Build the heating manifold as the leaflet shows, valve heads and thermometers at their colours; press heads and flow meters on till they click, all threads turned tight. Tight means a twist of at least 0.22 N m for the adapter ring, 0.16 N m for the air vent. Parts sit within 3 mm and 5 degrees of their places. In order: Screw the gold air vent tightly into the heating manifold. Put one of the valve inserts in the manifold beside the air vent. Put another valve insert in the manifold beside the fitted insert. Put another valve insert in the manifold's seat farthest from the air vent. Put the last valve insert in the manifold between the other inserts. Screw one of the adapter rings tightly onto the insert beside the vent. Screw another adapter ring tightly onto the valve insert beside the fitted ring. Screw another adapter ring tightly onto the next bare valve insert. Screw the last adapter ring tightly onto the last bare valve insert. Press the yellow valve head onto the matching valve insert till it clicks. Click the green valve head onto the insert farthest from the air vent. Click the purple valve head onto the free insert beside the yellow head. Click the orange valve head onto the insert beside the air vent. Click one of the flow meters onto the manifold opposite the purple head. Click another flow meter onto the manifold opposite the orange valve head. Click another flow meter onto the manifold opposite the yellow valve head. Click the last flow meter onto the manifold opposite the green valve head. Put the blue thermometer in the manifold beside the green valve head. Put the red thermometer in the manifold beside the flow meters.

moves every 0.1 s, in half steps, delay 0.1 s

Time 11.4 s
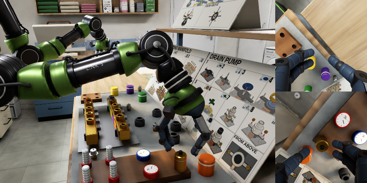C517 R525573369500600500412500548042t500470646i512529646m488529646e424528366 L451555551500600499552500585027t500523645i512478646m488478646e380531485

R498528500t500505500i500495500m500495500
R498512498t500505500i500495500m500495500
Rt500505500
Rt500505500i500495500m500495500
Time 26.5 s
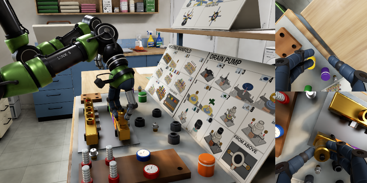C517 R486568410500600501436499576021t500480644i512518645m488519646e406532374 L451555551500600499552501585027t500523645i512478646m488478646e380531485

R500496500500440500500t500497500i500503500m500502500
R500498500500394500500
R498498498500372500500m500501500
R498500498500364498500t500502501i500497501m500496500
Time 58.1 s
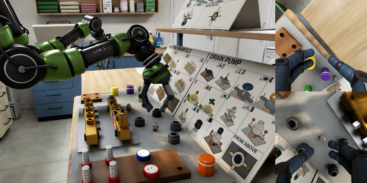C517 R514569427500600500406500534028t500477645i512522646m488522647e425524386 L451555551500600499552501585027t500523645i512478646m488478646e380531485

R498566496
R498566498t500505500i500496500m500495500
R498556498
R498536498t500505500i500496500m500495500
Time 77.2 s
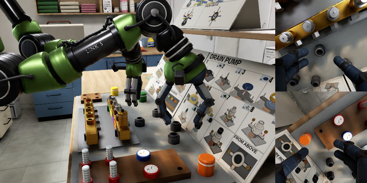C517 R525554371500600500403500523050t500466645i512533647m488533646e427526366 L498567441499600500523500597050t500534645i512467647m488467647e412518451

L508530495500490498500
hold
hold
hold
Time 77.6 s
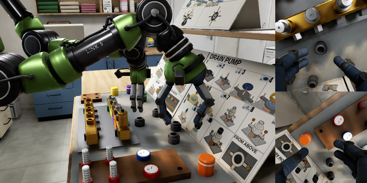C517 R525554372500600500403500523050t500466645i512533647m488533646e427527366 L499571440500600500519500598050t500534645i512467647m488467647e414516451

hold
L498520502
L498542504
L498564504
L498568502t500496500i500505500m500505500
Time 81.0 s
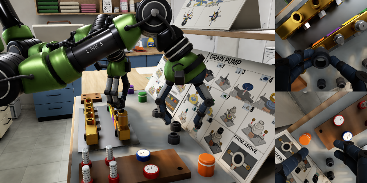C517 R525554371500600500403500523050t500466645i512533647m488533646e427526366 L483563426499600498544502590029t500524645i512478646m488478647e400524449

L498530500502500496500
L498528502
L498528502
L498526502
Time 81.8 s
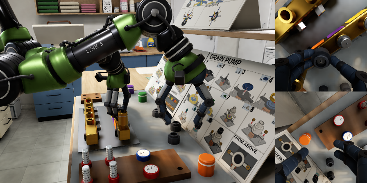C517 R525554372500600500403500523050t500466645i512533647m488533646e427526366 L483572425501600499557500582029t500524645i512478646m488479647e396526450

L498500500498604498500
L498500500500608498500
L498500500500608498500
L498500500500610498500
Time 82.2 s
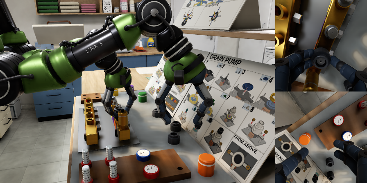C517 R525554372500600500403500523050t500466645i512533647m488533646e427526366 L483572425500600499594501534029t500524645i512478646m488479646e389529456

L498500500498604498500
L498500500498574498500
hold
hold
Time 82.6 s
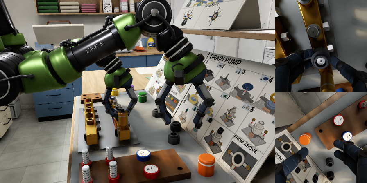C517 R525554372500600500403500523050t500466645i512533647m488533646e427526366 L483572425500600498599500490029t500524645i512478646m488479647e386531458

L498500500500504500500
hold
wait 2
L500498500502498500500t500494499i500504499m500505499
L500496500t500499500i500501500m500501500
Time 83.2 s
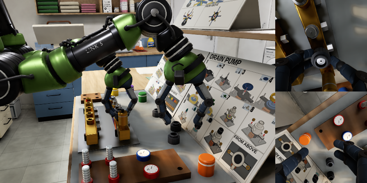C517 R525554372500600500403500523050t500466645i512533647m488533646e427526366 L483572425500600498599500486029t500524645i512478646m488479647e386531459

L500496500502496498500t500502500i500499500m500499500
L498496500502490498500t500503500i500498500m500498500
L498498500502452500500t500503500i500497500m500498500
L498498502500408500500
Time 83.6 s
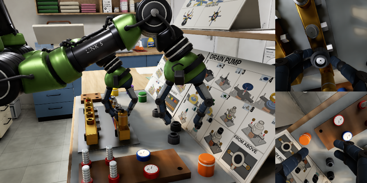C517 R525554372500600500403500523050t500466645i512533647m488533646e427526366 L483571425500600500599500489033t500526645i512476647m488476647e386531458

L498498502500376500500t500500499m500498500
L498498502500362498500t500500499m500497500
L498498502502360500500t500500501i500499500
L500496504502366500500t500497501i500505500m500506500
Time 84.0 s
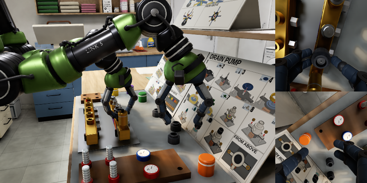C517 R525554371500600500403500523050t500466645i512533647m488533646e427526366 L483571425500600499583501556037t500528644i512474647m488473647e392528453

L500496502502406500500m500506500
L498496502502458500500t500495500i500505500m500506500
L498498502502530500500t500499499i500501499m500502499
L498498502500588500500t500491497i500507497m500508497
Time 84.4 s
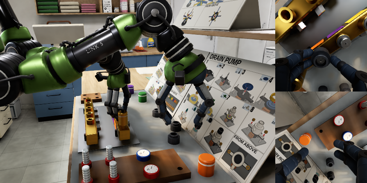C517 R525554371500600500403500523050t500466645i512533647m488533646e427526366 L483571425500600500546500589032t500526646i512476647m488477648e398525449

L498500502500624500500t500482494i500514495m500514495
L498498502500638500500t500477491i500518494m500518494
L498498500500642498500
L498498500498636498500t500484494i500513496m500513496
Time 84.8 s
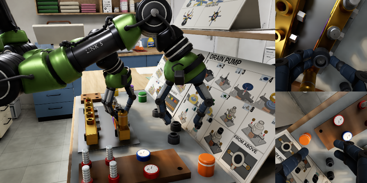C517 R525554372500600500403500523050t500466645i512533647m488533646e427526366 L483571425499600500588501548028t500524645i512478646m488479646e391528454

L498498500498596496500t500495499i500504499m500504499
L498498500498544496500t500501500i500499500m500499500
L498498502498472498500t500502500i500498500m500498500
L498498502498414500500t500503500i500497500m500497500
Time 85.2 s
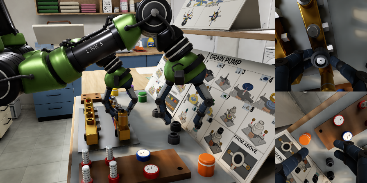C517 R525554372500600500403500523050t500466645i512533647m488533646e427526366 L483571425500600500600500491031t500525645i512476646m488477647e386530458

L498498502500376500500
L500498500500362498500
L500498502502358498500m500499500
L498496502502364498500t500497501i500504501m500505500
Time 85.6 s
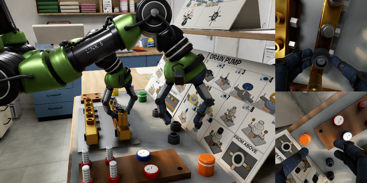C517 R525554371500600500403500523050t500466645i512533647m488533646e427526366 L483571425500600499583501555036t500528645i512474646m488475647e392528453

L498496502502404500500t500496501
L498496502502456500500t500496500i500505500m500506500
L498498502502530502500t500499499i500502499m500502499
L498500502500588500500t500491497i500508497m500508497
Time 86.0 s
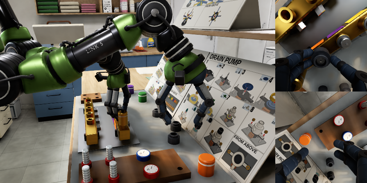C517 R525554371500600500403500523050t500466645i512533647m488533646e427526366 L483571425501600500546500589032t500526646i512476647m488477647e398525449

L498500502500624500500t500482494i500514495m500514495
L498498502500638500500t500477491i500518494m500517494
L498498502500642498500
L498498500500636498500t500484494i500513496m500513496
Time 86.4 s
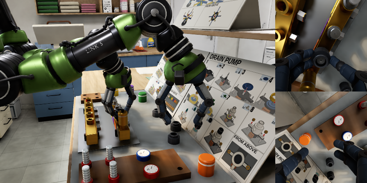C517 R525554372500600500403500523050t500466645i512533647m488533646e427526366 L483571425499600500592501539027t500523645i512478646m488479646e389529455

L498498500498596496500t500495499i500504499m500504499
L498498502498544498500t500501500i500499500m500499500
L498498502498472498500t500503500i500498500m500498500
L498498504500414500500t500503500i500497500m500497500
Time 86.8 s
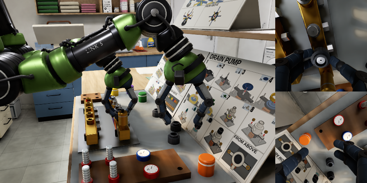C517 R525554372500600500403500523050t500466645i512533647m488533646e427526366 L483571425500600500600500490030t500524645i512476647m488478647e386531458

L498498502500376500500t500502500
L500498502500362498500t500501500
L498498502500358498500
L498498502502364498500t500497501i500504500m500504500
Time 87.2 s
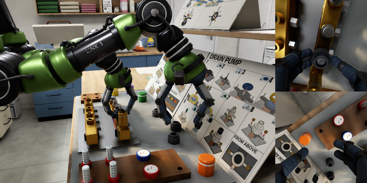C517 R525554372500600500403500523050t500466645i512533647m488533646e427526366 L483572425499600499588501547036t500528645i512474647m488475647e390529454

L498496502502404500500i500505500m500505500
L500496502502458500500t500496500i500505500m500505500
L498498502500530500500t500499500i500501500m500501500
L498498500500588500500t500491497i500507498m500507498
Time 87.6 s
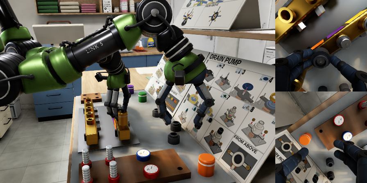C517 R525554371500600500403500523050t500466645i512533647m488533646e427526366 L483571425500600500546500589032t500526646i512476647m488477647e398525449

L498498502500624500500t500483494i500513495m500514495
L498498500500638500500t500478491i500518494m500518494
L498498500500642498500
L498498500500636498500t500484495i500513496m500513496
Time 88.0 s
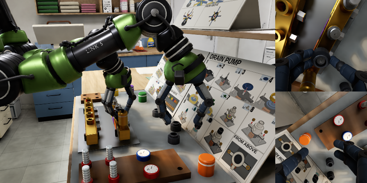C517 R525554372500600500403500523050t500466645i512533647m488533646e427526366 L483572425499600500587501548028t500523645i512478646m488479646e391528454

L498496500498596496500t500495499i500504499m500504499
L500498500498544496500t500501500i500499500m500499500
L498498502498472498500t500502500i500498500m500498500
L498498502500414500500t500503500i500497500m500497500
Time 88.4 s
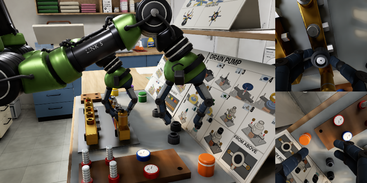C517 R525554372500600500403500523050t500466645i512533647m488533646e427526366 L483571425500600500600500490030t500524645i512477647m488478647e386531458

L498498502500376500500
L498498502500362500500t500501500
L498498502500358498500m500498500
L498496502500364498500t500497501i500504500m500505500
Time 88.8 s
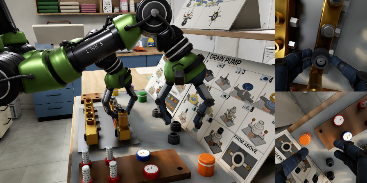C517 R525554371500600500403500523050t500466645i512533647m488533646e427526366 L483572425499600500589501546036t500527645i512474647m488475647e390529454

L498496502502404498500t500496501i500505500
L498498502502458500500t500501500i500505500
L498498502502530502500t500499500i500501500m500502500
L498500502500588502500t500490497i500506498m500508497
